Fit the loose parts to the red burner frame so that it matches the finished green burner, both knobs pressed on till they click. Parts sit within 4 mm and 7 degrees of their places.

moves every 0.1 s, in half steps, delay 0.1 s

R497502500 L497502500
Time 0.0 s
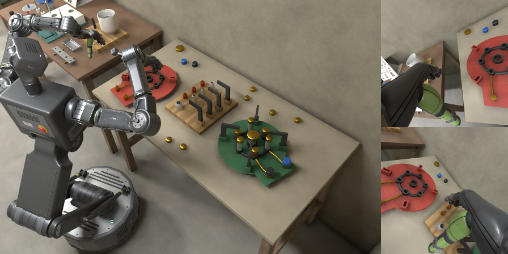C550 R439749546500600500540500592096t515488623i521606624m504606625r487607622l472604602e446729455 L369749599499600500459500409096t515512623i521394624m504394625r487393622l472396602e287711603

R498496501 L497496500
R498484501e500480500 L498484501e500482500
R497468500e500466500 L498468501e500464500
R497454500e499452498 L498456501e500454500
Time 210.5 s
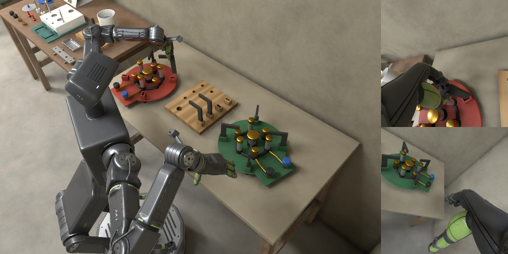C550 R505732397500600500592500540096t515488623i521606624m504606625r487607622l472604602e447715327 L459764598500600500483500401005t515463624i524444625m506443625r490458556l478458551e378718582

L489534505500494500500
L497526502
L500518500
L500512500
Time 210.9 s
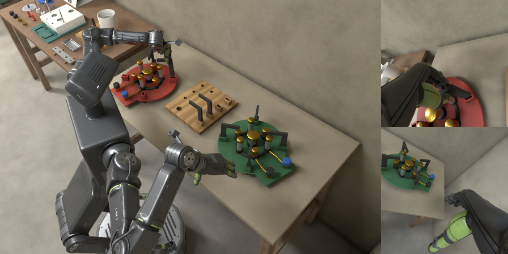C550 R505732397500600500592500540096t515488623i521606624m504606625r487607622l472604602e447715327 L457771599500600500487500401005t515463624i524444625m506443625r490458556l478458551e376721582

hold
hold
hold
hold
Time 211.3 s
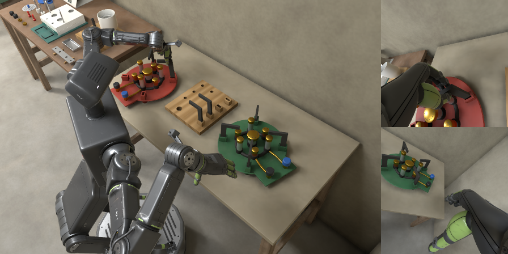C550 R505732397500600500592500540096t515488623i521606624m504606625r487607622l472604602e447715327 L457772600500600500487500401005t515463624i524444625m506443625r490458556l478458551e376721582

L499500498500498500500
L500500497
hold
hold
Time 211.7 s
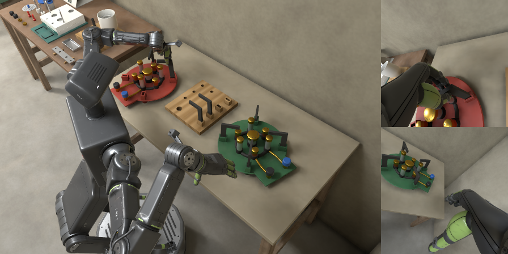C550 R505732397500600500592500540096t515488623i521606624m504606625r487607622l472604602e447715327 L457772599500600500488500401005t515463624i524444625m506443625r490458556l478458551e377721582

hold
L500502500
L498502501500502500500
L498504501
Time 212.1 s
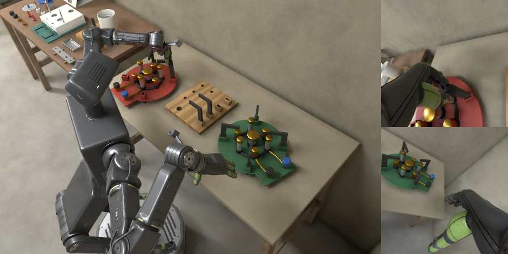C550 R505732397500600500592500540096t515488623i521606624m504606625r487607622l472604602e447715327 L457772599500600500488500401005t515463624i524444625m506443625r490458556l478458551e377721582

L498504501
L497502500
L496502501
L498504501
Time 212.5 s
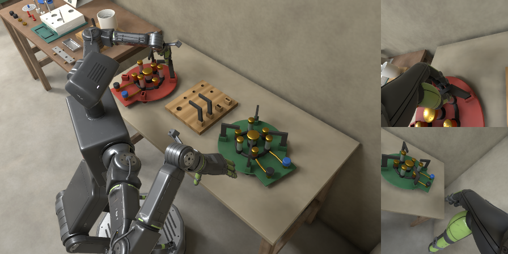C550 R505732397500600500592500540096t515488623i521606624m504606625r487607622l472604602e447715327 L456772599500600500487500401005t515463624i524444625m506443625r490458556l478458551e376721582

L500508500
L500510500
L499512498
L499512498
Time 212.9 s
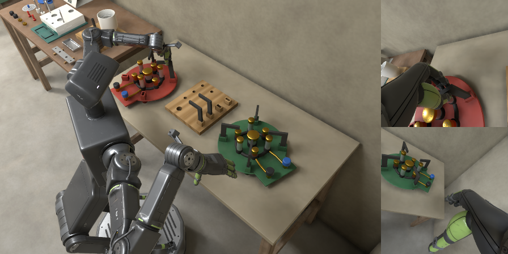C550 R505732397500600500592500540096t515488623i521606624m504606625r487607622l472604602e447715327 L456774600500600500487500401005t515463624i524444625m506443625r490458556l478458551e376722582

L500512500
L500512500
L500512500
L500512500
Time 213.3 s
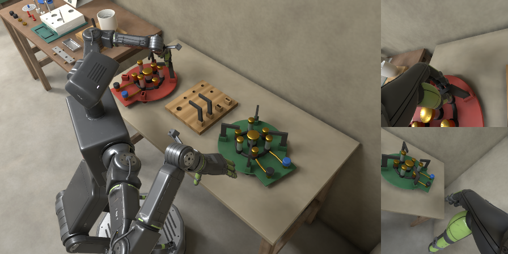C550 R505732397500600500592500540096t515488623i521606624m504606625r487607622l472604602e447715327 L456777600500600500487500401005t515463624i524444625m506443625r490458556l478458551e376722582

L500510500
L500510500
L500512500
L500512500
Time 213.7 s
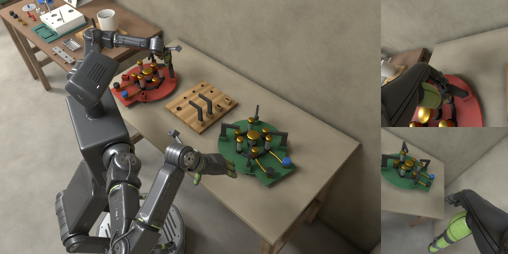C550 R505732397500600500592500540096t515488623i521606624m504606625r487607622l472604602e447715327 L456779600500600500487500401005t515463624i524444625m506443625r490458556l478458551e376723582

L499512498
L499512498e504494499
L500510500
L500500500
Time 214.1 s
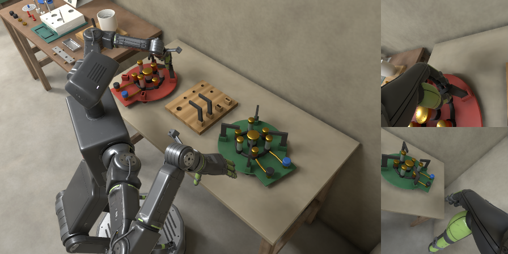C550 R505732397500600500592500540096t515488623i521606624m504606625r487607622l472604602e447715327 L456781600500600501487501401004t515463624i524444625m506443625r490458556l478458551e377722582

hold
hold
hold
hold
hold
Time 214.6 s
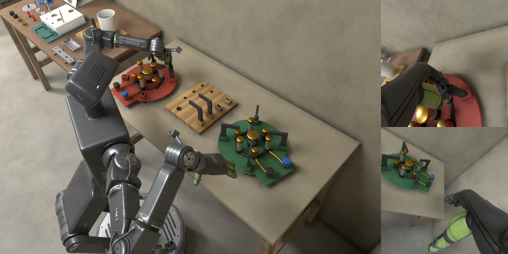C550 R505732397500600500592500540096t515488623i521606624m504606625r487607622l472604602e447715327 L456781600500600500487500401004t515463624i524444625m506443625r490458556l478458551e377722582

L500502500t502487495i499506498m500506497r500499500
Lt501496499i500502499m500502499r500499500
Lt500501500i500499500m500499500r500501500
Lt500503500i500497500m500497500r500501500
Lt500505500i500495500m500495500
Lt500507500i500493500m500493500r500501502l500501501
Lt500505500m500495500r500501506l501502505
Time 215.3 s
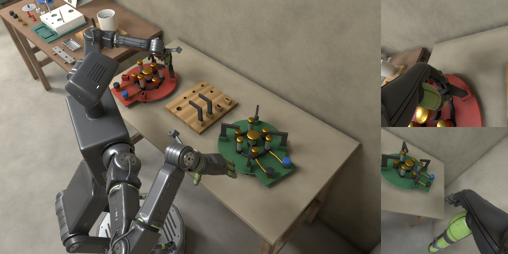C550 R505732397500600500592500540096t515488623i521606624m504606625r487607622l472604602e447715327 L456781600500600500487500401014t515468624i524439625m506439625r490458556l478458551e377722582

Lt500502500r500501505l500502504
Ll501502504
Lr500500502l501501503
Lr500500502
Lr500500502l500500502
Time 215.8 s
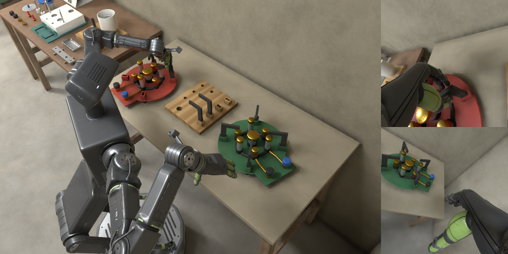C550 R505732397500600500592500540096t515488623i521606624m504606625r487607622l472604602e447715327 L456781600500600500487500401021t515471624i524435625m506435625r490460562l479461557e377722582

Lr500500502
Lr500500502l500500502
Lr500500502
L500496500
L500472500
L500450497t500499500i500501500m500501500
